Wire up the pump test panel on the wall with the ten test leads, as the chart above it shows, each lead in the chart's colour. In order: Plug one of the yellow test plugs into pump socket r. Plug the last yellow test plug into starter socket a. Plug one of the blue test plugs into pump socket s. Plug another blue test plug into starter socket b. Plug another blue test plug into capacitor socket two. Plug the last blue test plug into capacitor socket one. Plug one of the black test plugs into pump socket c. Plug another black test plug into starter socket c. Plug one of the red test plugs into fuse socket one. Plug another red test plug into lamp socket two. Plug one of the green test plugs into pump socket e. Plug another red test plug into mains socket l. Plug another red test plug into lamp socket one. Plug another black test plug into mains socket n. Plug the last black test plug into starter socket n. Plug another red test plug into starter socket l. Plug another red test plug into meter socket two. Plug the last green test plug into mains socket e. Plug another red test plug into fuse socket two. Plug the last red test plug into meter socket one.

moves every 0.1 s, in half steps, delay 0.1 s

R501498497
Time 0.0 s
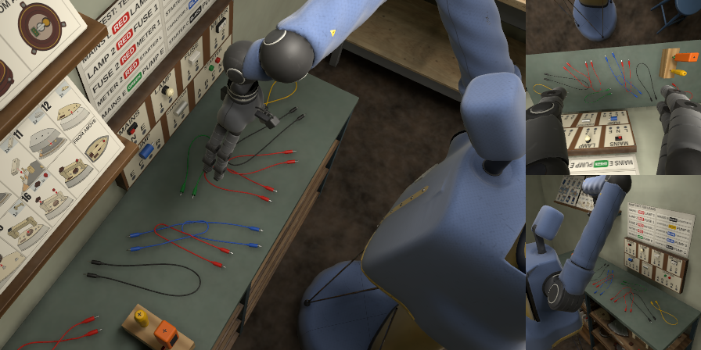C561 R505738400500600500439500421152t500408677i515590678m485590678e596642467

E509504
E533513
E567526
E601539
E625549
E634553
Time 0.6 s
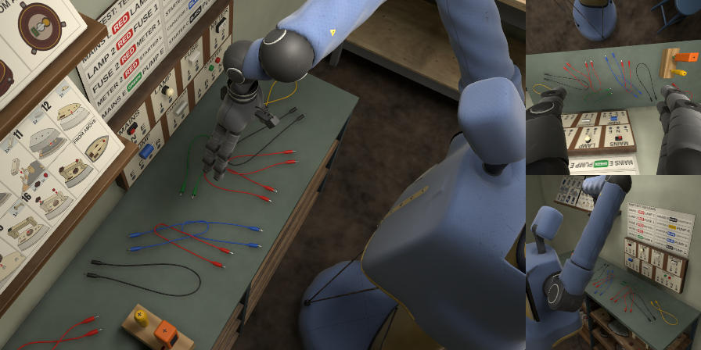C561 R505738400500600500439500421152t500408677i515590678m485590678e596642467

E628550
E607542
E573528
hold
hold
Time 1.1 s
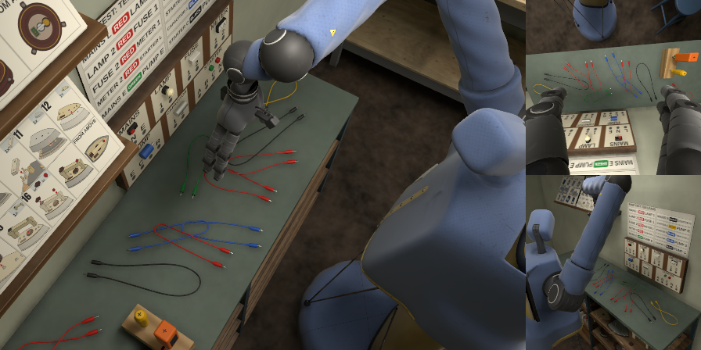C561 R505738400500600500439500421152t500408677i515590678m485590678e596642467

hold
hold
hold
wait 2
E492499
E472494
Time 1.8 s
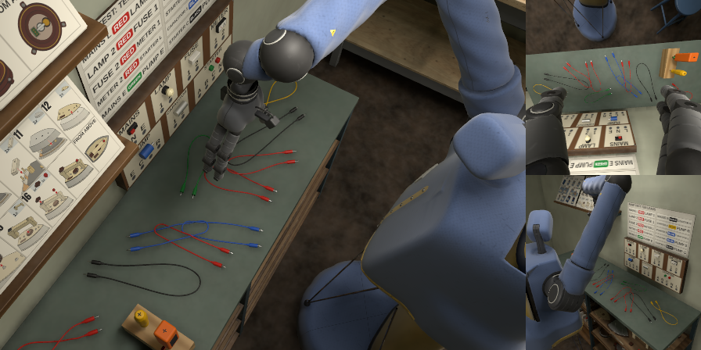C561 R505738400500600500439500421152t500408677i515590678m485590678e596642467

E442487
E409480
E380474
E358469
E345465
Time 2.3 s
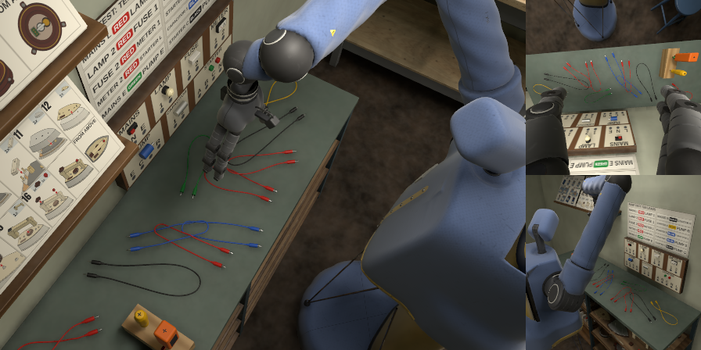C561 R505738400500600500439500421152t500408677i515590678m485590678e596642467

E341464
E348466
E364470
E389476
E421482
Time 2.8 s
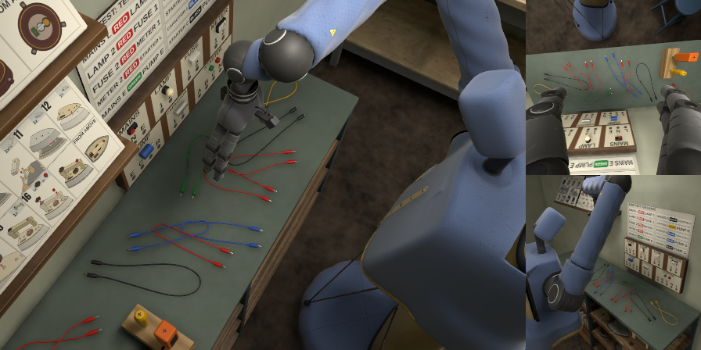C561 R505738400500600500439500421152t500408677i515590678m485590678e596642467

E455490
hold
hold
hold
hold
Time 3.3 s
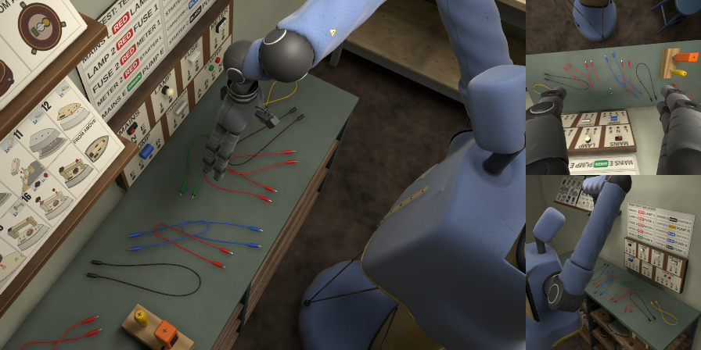C561 R505738400500600500439500421152t500408677i515590678m485590678e596642467

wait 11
R487498508t500506500i500494500m500494500
R473498518t500512500i500488500m500488500
R478500514t500511500i500489500m500489500
R492500504t500510499i500490499m500490499
Rt500507499i500490499m500490499
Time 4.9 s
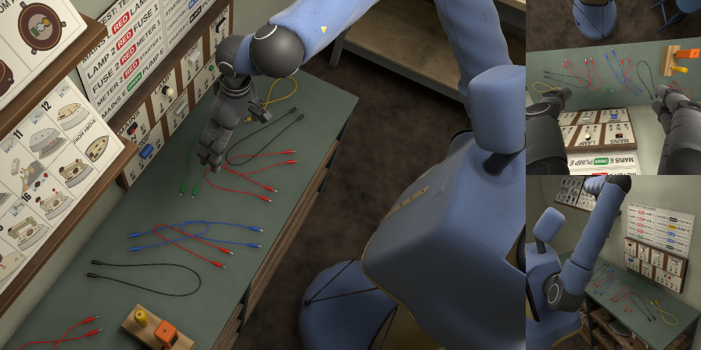C561 R501739403501600500439501421136t500420677i515578679m485578679e594643467

Rt500506500i500489500m500489500
Rt500506500i500488500m500488500
Rt500507500i500488500m500488500
R499498494t500508500i500488500m500488500
Rt500508500i500488500m500488500
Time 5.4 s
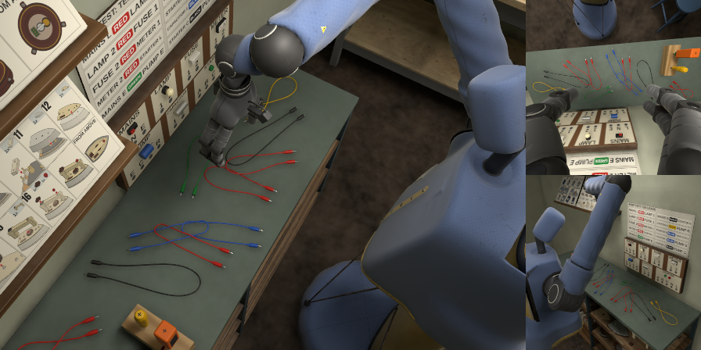C561 R501738403500600500439500421107t500431677i515561678m485561678e594643466

Rt500508500i500488500m500488500
Rt500509500i500488496m500488496
R502498497t500509500i500488490m500488490
Rt500510500i500487484m500487484
Rt500509500i500489486m500489486
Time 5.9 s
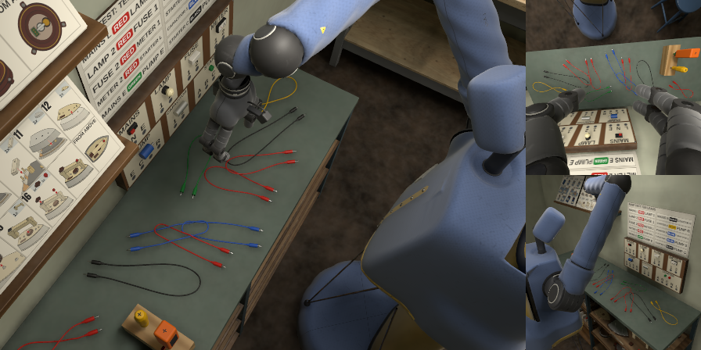C561 R501738403500600500439500421075t500444677i515541671m485541671e594643466

Rt500511493i500489492m500489492
Rt500512488i500490497m500490497
Rt500512484i500494499m500494499
R503498499t500512488i500494500m500494500 B500501500
R503498502t500509493i500495500m500495500 B500502501
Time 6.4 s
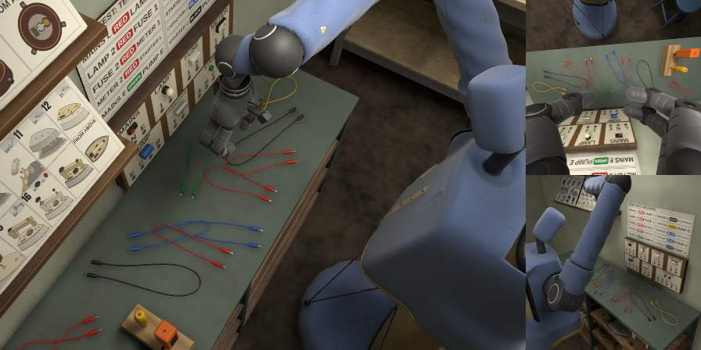C561 R501738403500600500439500421042t500462663i515526660m485526660e594643466

R505498503t500507498 B500503502
R506498506t500506500 B500503502
R504498508500502500500t500505500 B499504502
R508498510t500503500 B499505502
R509498511t500504499i500497499m500497499 B499506503
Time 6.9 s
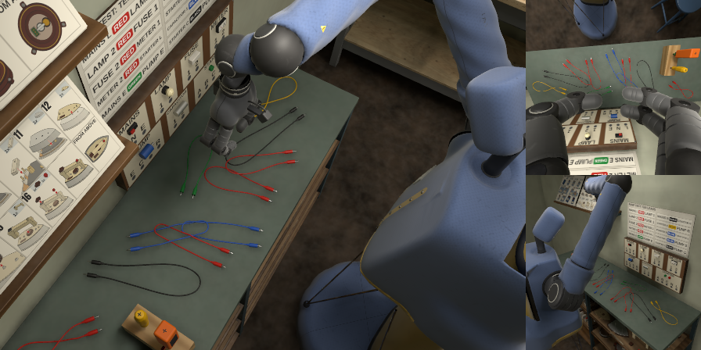C561 R501738403500600500439500421026t500473659i515522660m485522660e594643467

R510498514t500504500i500499500m500499500 B499507503
R510500517500502500500t500503499i500497499m500497499 B499508504
R511498520t500501500i500501500m500501500 B500508504
R512498521501502498500e514496512 B500509505
R513498524 B499510505
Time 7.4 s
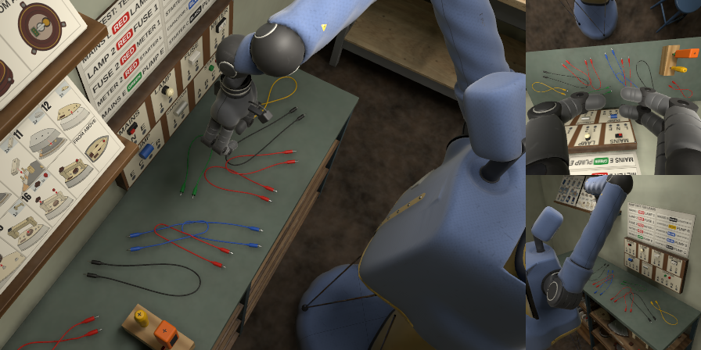C561 R501738403500600500439500421021t500477658i515520660m485520660e594643468

R514498522502502501500 B499511505
R514498525502502501500 B499511505
R515498528500502500500 B498512506
R515498530500502500500 B498513506
R518498533501504498500 B499513506
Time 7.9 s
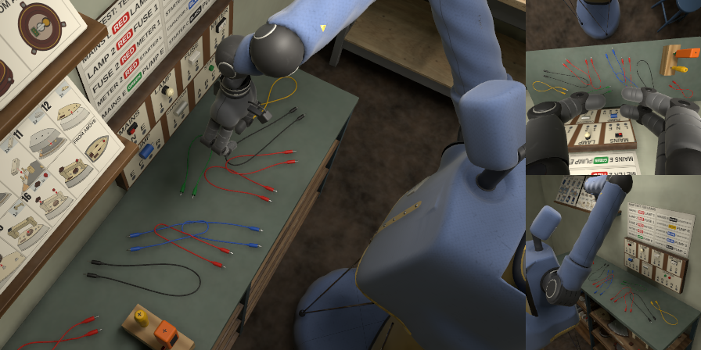C561 R501738403500600500439500420022t500477658i515521660m485521660e593643468

R518500530 B499513507
R517498535500502500500e523498527 B498514507
R519498534500502500500 B498515507
R522496537500504500500 B499516508
R521498539 B499516508
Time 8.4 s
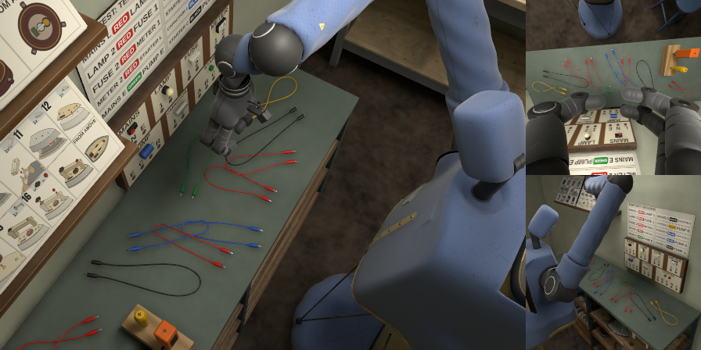C561 R501738402500600500440500420022t500477658i515521660m485521660e593642468

R520500540501504498500 B498516508
R522500540 B498516508
R523496539502504501500e529500528 B498516508
R522498540e532500528 B498517508
R523498542500504500500e530502529 B498518508
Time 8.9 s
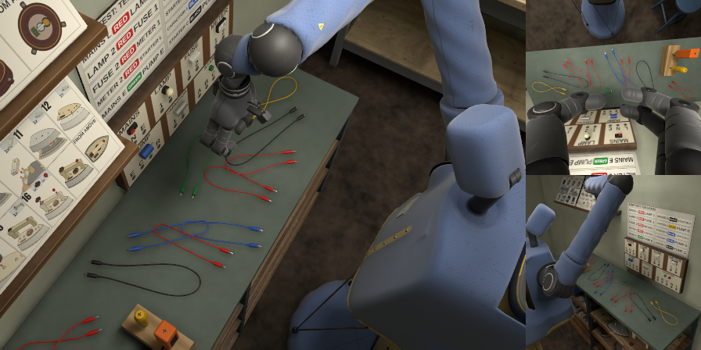C561 R501738402500600500439500421022t500477658i515521660m485521660e593643467

R521498541 B499518508
R522498542501504498500 B499518509
R522498545 B498518509
R523498543501504498500 B498517509
R526496543 B498517509
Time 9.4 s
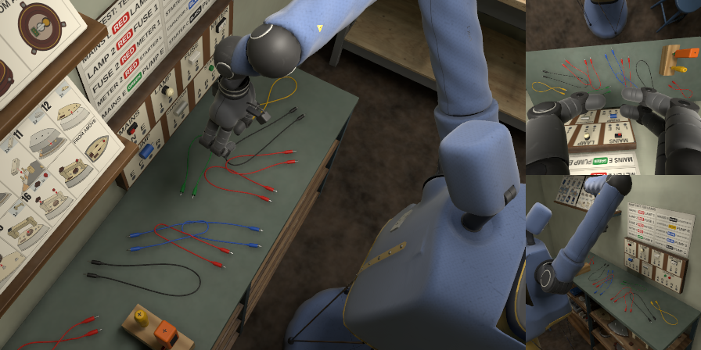C561 R501738402500600500439500420022t500477658i515521660m485521660e593644466

R524498545500504500500e533504529 B498518509
R523498544 B498518508
R522498541501504501500 B498518508
R522498541503504500500 B498518509
R523498543 B498518509
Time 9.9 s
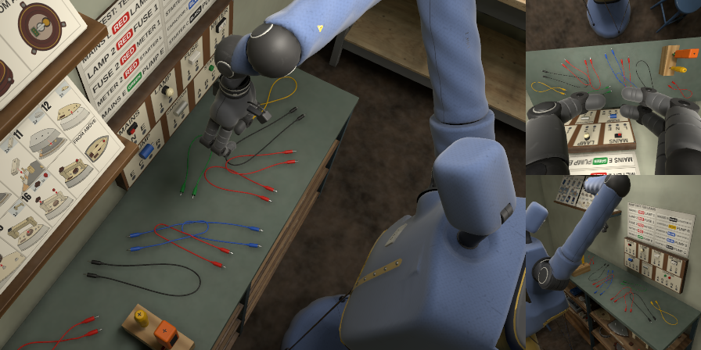C561 R501738402500600500439500421022t500477658i515521660m485521660e594645464

R523498540501502499500 B498517508
R524498542500504500500e533504526 B498517508
R522498540500504500500 B499516508
R522496538 B499516508
R520498539501504499500 B498516508
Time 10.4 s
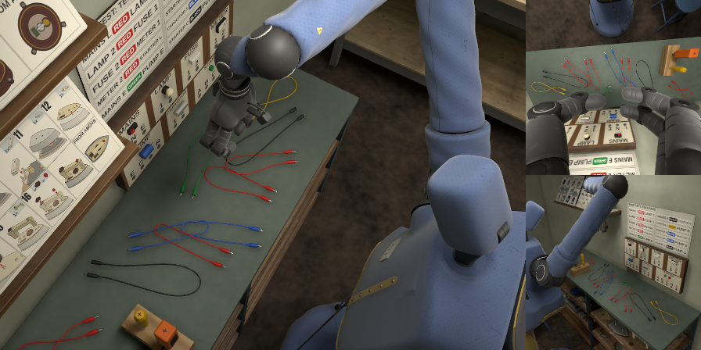C561 R501738402500600500440500420022t500477658i515521660m485521660e595647462

R519498538 B498516508
R520498534 B499515507
R520498534501502501500e531506520 B499515507
R519498534501504501500 B498514507
R518496533 B498513507
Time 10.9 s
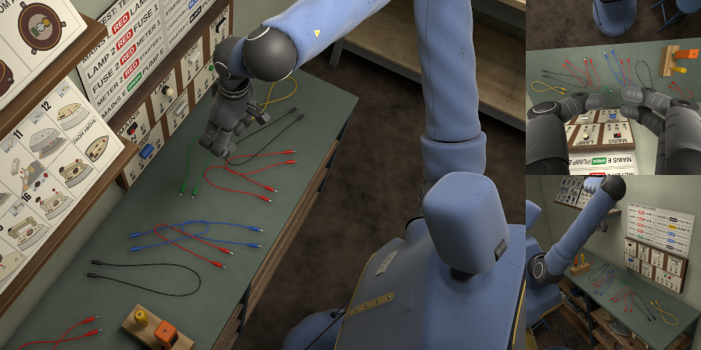C561 R500738402500600500440500420022t500477658i515521660m485521660e596648459

R518496530501502499500 B499513506
R516498529501502499500 B499513506
R513498526500504500500 B499512506
R515498525 B499511506
R516498526e522504512 B499510505
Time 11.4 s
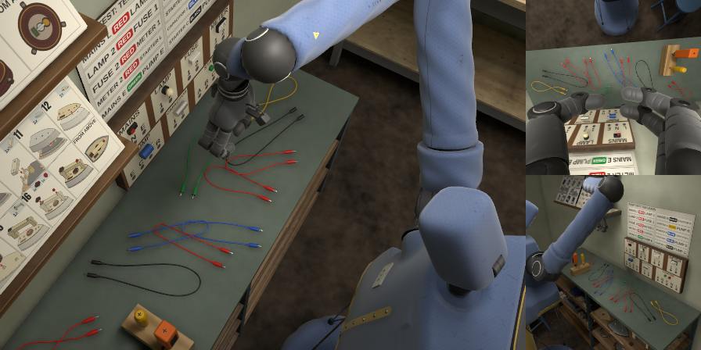C561 R500738401500600500439500421022t500477658i515521660m485521660e596651457

R515498522501502499500 B499510504
R513496518 B499509504
R510498518 B499508504
R510498518 B499507504
R511498515500502500500 B499507503
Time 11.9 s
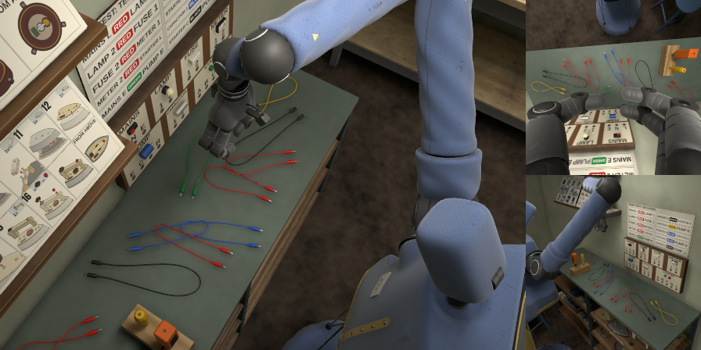C561 R500738401501600500440501420022t500477658i515521660m485521660e597652455

R509498510 B499506503
R507498507 B500505503
R505496506 B500504502
R504496505 B500503501
R505498503 B500502501
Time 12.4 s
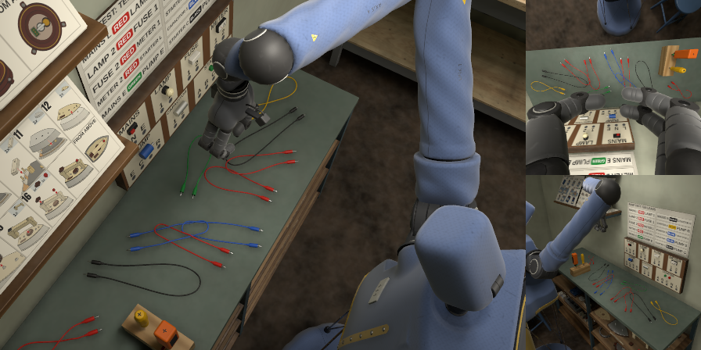C561 R500738401500600500440500420022t500477658i515521660m485521660e597653454

B500502501
hold
R502496496
hold
hold
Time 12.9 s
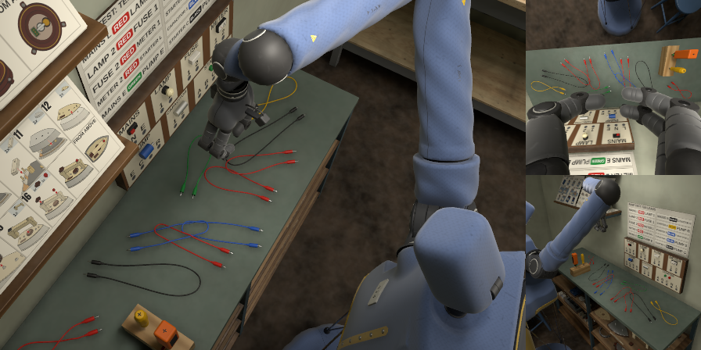C561 R500738401501600500440500420022t500477658i515521660m485521660e597653454

hold
hold
R496514498501490504500e512502505
R490534504499480508500e522504510
R487550509498474513500e522522528
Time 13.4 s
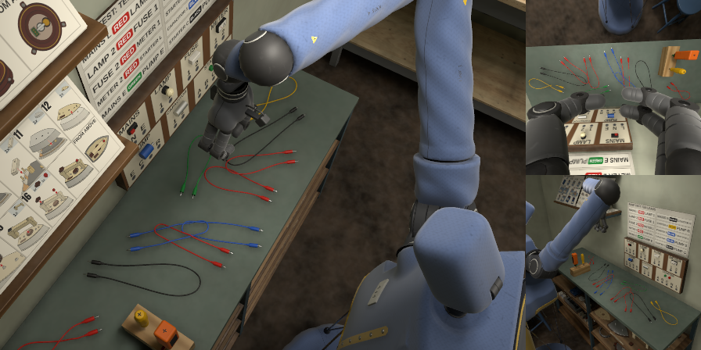C561 R499742401498600500446499416022t500477658i515521660m485521660e599652454

R486560512496468514500e509552556
R481572514496462514500e498570568
R475584517496456514500e496570565
R470594518498450513500e492566555
R468602518498444510500e483564547
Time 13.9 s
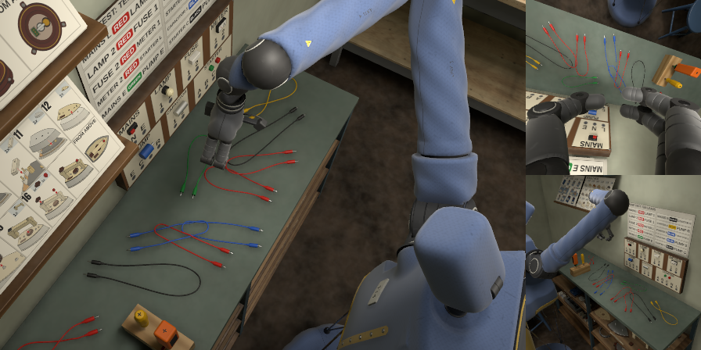C561 R493763406488599494480492402022t500477658i515521660m485521660e597666467

R466608519500442506500e469558538
R466612522504440505500e456548525
R465614520508440501500e441538512
R465612520511440501500e430534502
R465612520514438501500e428532496
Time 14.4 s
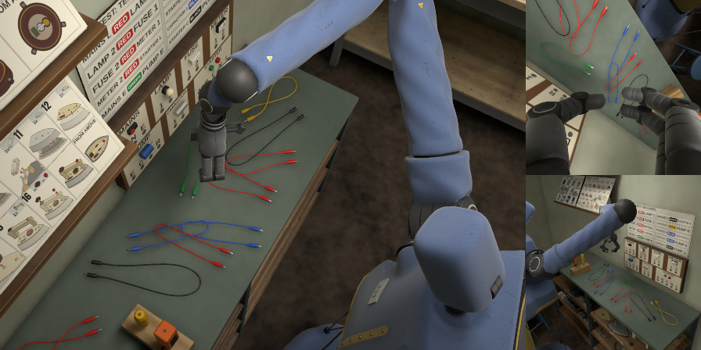C561 R483793412492599492534495406022t500477658i515521660m485521660e583677471

R466614522513438502500e427536495
R465614520513440502500e429538495
R466612522510440502500e428542494
R466610522508440501500e430546492
R467606520507444499500e431552494
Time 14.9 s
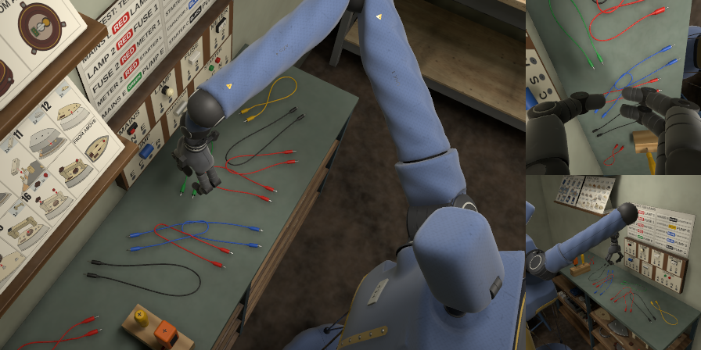C561 R474823418496600497579502439022t500477658i515521660m485521660e563686468

R470598518506450498500e438580511
R473586515506456498500e451606529
R479576513504464499500e464612534
R484566509503474497500e472602529
R490552504502484499500e484584524
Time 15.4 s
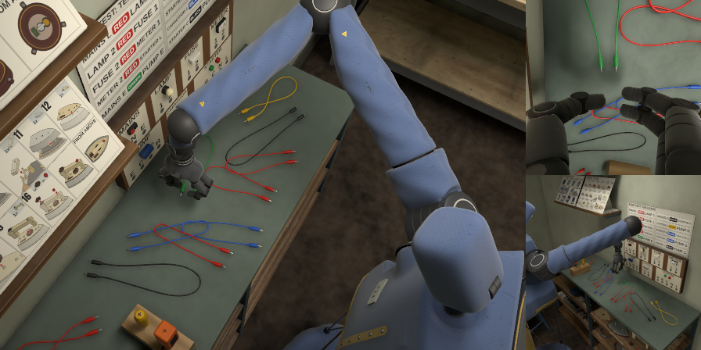C561 R467846423500600499596500472022t500477658i515521660m485521660e551709473

R496542501503490500500e490572519
R499528498e496546514
R500518497
R500508497
hold
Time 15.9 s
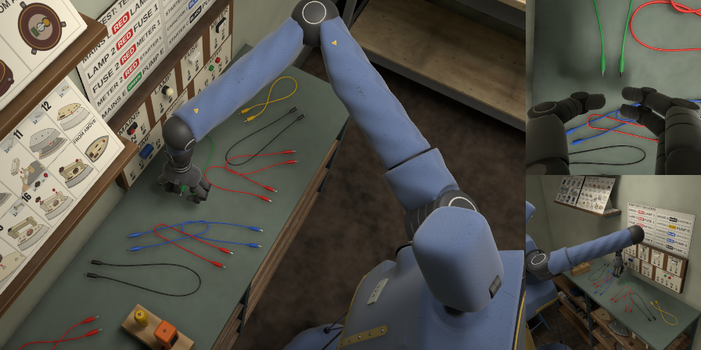C561 R466854423500600500597500476022t500477658i515521660m485521660e549719475

hold
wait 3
R500494497
hold
hold
hold
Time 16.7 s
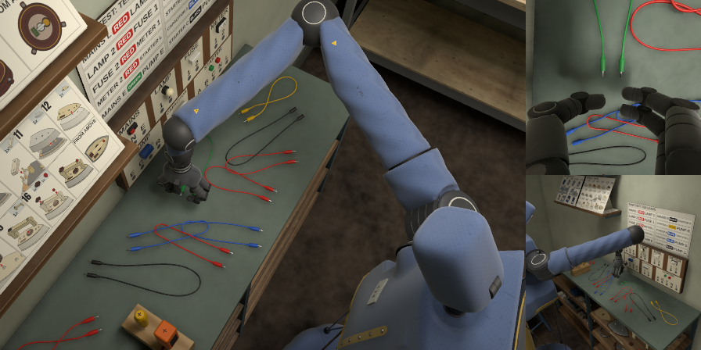C561 R466853423500600500597500476022t500477658i515521660m485521660e549719475

R505504514t500505500i500495500m500495500
R508510530
R510514542i500495500m500495500
R510516545500498500500t500503500i500495500m500495500
R511518549t500503500i500495500m500495500
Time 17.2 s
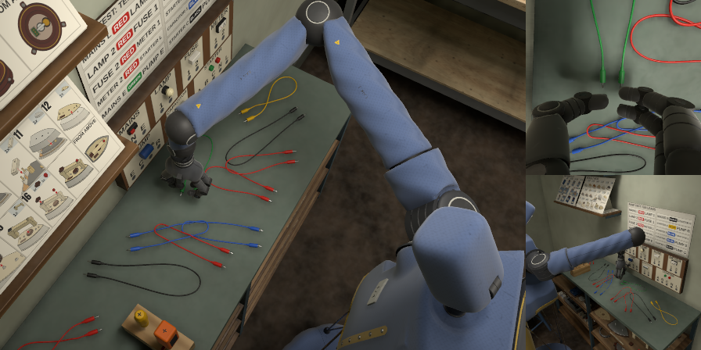C561 R468857432500600500597500477012t500482658i515516660m485516660e553722478

R511518549t500503500i500495500m500495500
R511518549t500504500i500495500m500495500e528530523
R509518547t500504500i500495500m500495500e527544525
R507524539t500504500i500495500m500495500
R507530529t500504500
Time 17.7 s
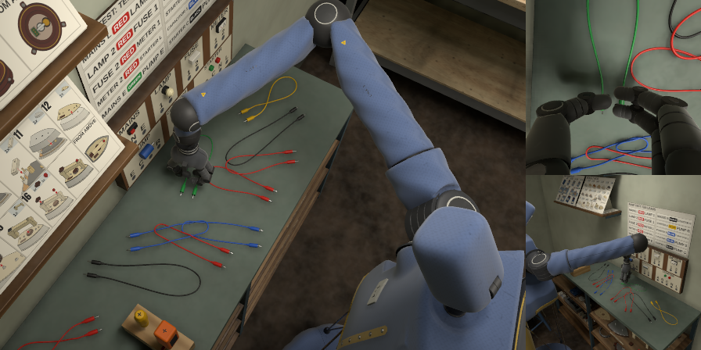C561 R470863444500600500597500477000t500487659i515508660m485508660e560729484

R503530513t500504500
R503526503t500500499
R502520499t500502498i500498499m500498499
R502514499t500504497i500496498m500496498
Rt500505498i500495498m500495498
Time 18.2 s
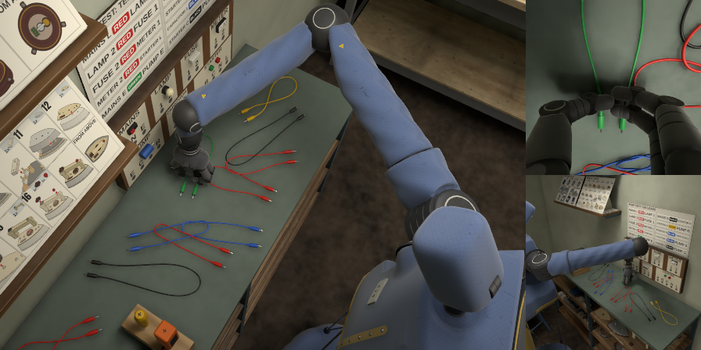C561 R471870447500600500597500477000t500491657i515505659m485505659e559733484

Rt500504498i500496498m500496498
hold
Ri500496498m500496498
hold
Rt500504498
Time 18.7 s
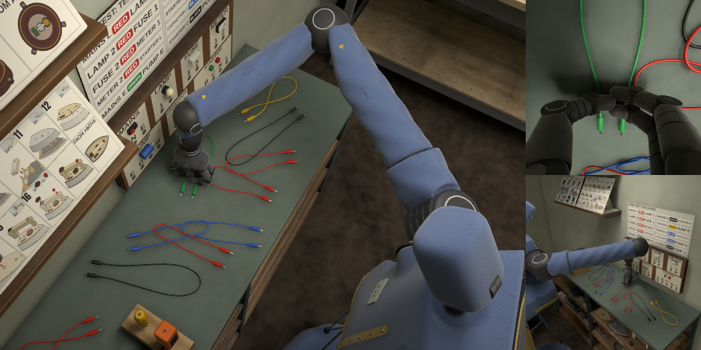C561 R471870447500600500597500477000t500492657i515504659m485504659e559733484

hold
R502498496498498501500
R502500490500490500500
R503502482500480500500
R503500473500468500500
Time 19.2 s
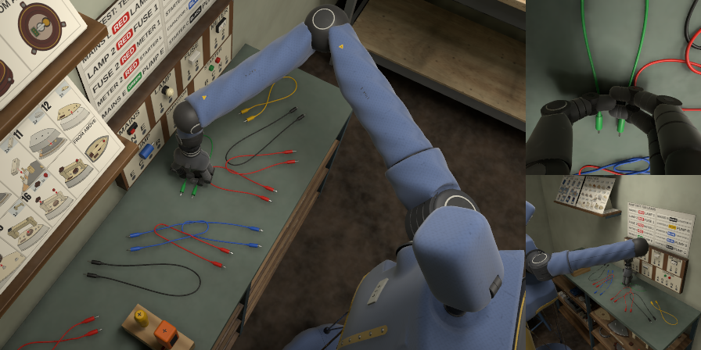C561 R471871445500600500599500484000t500492657i515504659m485504659e559733484

R506498468501458502500
R511498461501450502500e486488491
R520498456500442500500e496502498
R531496457500436500500e509518508
R544498459500434500500
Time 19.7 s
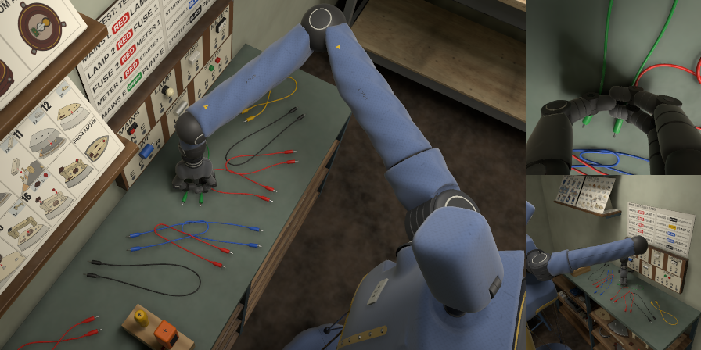C561 R475871436500600500595500532000t500492657i515504659m485504659e558733483

R555498463500432500500
R562498467500432500500
R561496473500436500500e537518521
R559496480500444500500e542526524
R553498485500452500500
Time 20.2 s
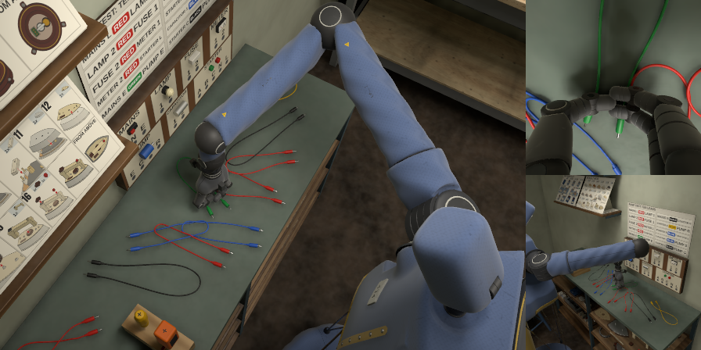C561 R490871428499600500561500580000t500492657i515504659m485504659e566734488

R543500489500462500500
R531498489500472500500
R525496492502480499500
R514488495500488497500
R506478498
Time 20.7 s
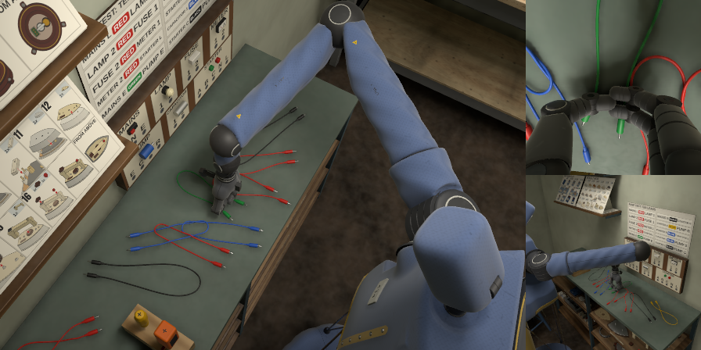C561 R498870426500600500539500592000t500492657i515504659m485504659e570734489

R499464498500500500500
R500454497
R502446496e513472499
R500444497
R500462497t500502499i500499499m500499499
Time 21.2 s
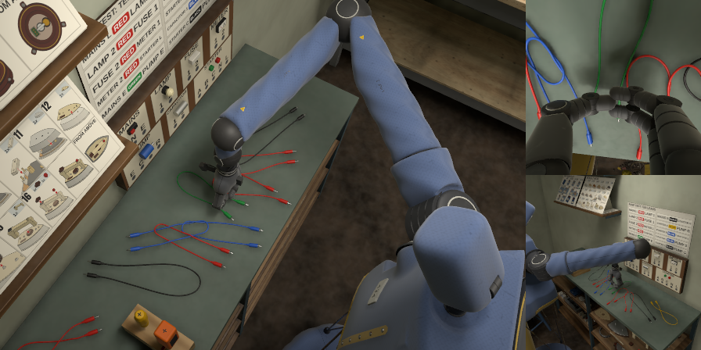C561 R498859426500600500539500592000t500492657i515504659m485504659e573727489

hold
R502498499t500500501i500501500m500501500
Rt500499501
Ri500501500m500501500
hold
R502494499500502500500
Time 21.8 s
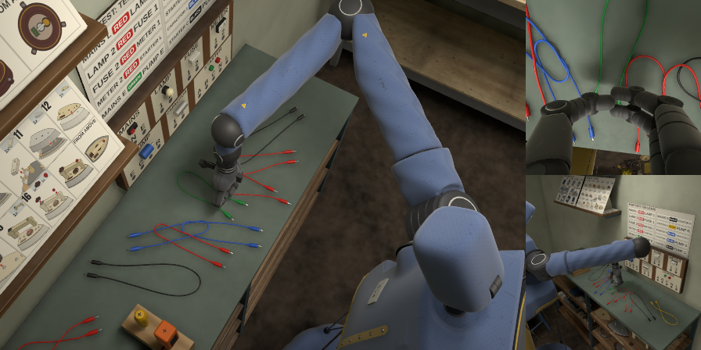C561 R498857427500600500539500592000t500491658i515505659m485505659e574727489

R502484511500510500500t500497500i500504500m500504500
R505472527498522501500t500490502i500511501m500511501
R507462542498532501500t500487501i500515501m500515501
R508460552498540501500t500489501
R508462564498548501500t500494500i500507500m500507500e563496517
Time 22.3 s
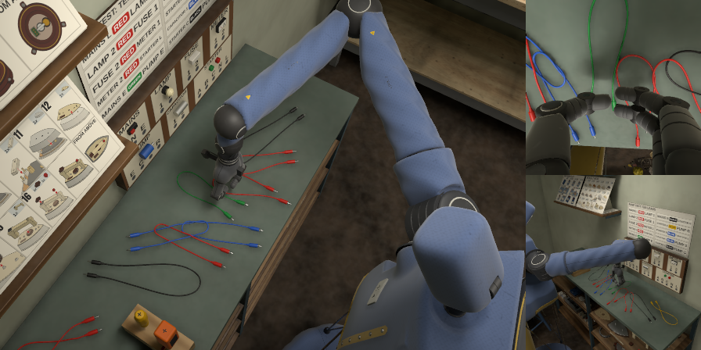C561 R499851434499600499555501583014t500481659i515517660m485517660e584726493

R511470573498556501500
R510476581498564501500
R512486587498568501500
R513492594498570501500e559516513
R513496594500572500500
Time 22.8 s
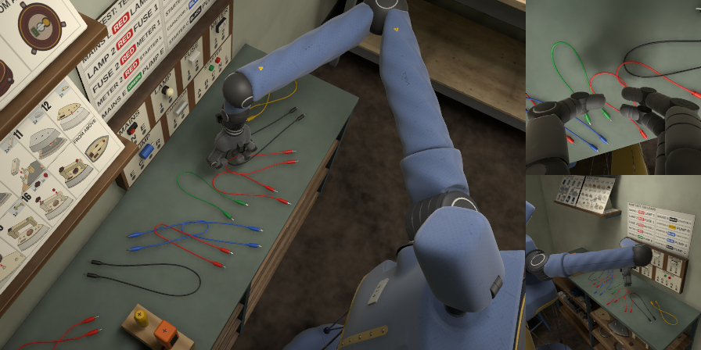C561 R501846455497600498591504541022t500477659i515521660m485521660e601728497

R512496596500572500500
R512496596500572500500
R513496597502574499500
R513496597500574497500e518510503
R512498593500572497500
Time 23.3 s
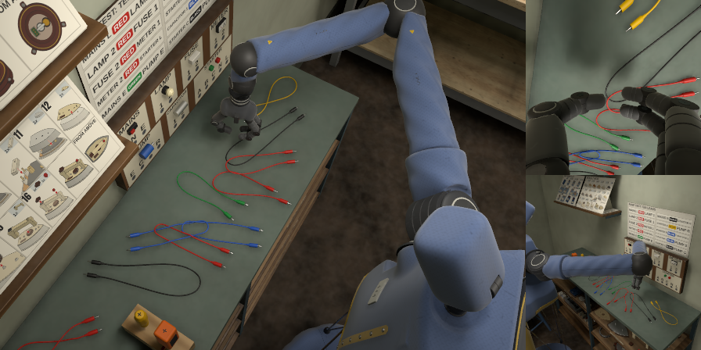C561 R504846482496600499597503475022t500477659i515521660m485521660e611733499

R511498591500570497500
R511502583500564497500
R510504576500558497500
R508510564502548496500e493508501
R506518553503540497500e487508501
